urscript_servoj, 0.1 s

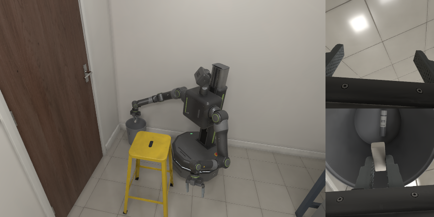R joints 1 58 65 60 -78 -53, 361 -649 324, 0 1 -100, -53 85 1, 18. L joints 8 28 105 6 -102 22, 465 440 388, 19 37 -91, -36 89 29, 110. Torso joints 292. Camera 1212 1014 1660, -50 -68 -53, -82 57 4
servoj([0.0160, 1.0071, 1.1316, 1.0504, -1.3569, -0.9329]) # right
rq_move(214) # right
servoj([0.1407, 0.4938, 1.8346, 0.1080, -1.7804, 0.3823]) # left
rq_move(0) # left
set_torso([0.292])

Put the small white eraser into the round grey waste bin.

servoj([0.0408, 0.9483, 1.0148, 1.0080, -1.2929, -1.0118]) # right
rq_move(227) # right
